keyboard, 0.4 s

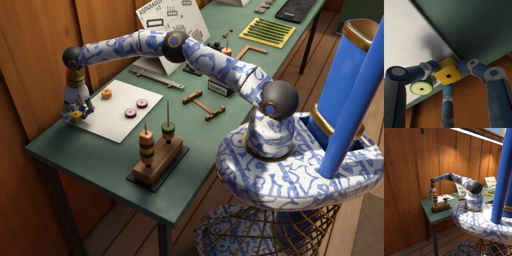R -393 835 965, -19 98 6, -98 -19 6, 35, tips 0 -26 146, 21 12 146, -23 13 146. Base. Camera 1676, 2 68 74, 100 -3 0

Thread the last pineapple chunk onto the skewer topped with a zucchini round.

> d33 r68 s13 x15
